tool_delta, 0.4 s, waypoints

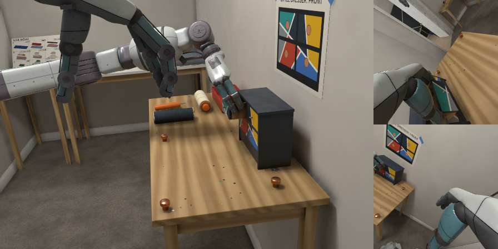R -112 121 457, 0 100 0, 99 0 10, 119, tips 21 -14 152, 30 130 154, 6 130 155. L 127 363 1061, 42 90 4, -10 0 100, 96, tips 22 1 155, 30 -117 156, 6 -115 155. Base. Camera 536, -3 38 93, 100 7 0

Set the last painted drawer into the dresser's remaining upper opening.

R501502501500500500500t500500500 L497502506500501500486t501500500i500501500m500501500 B500500500
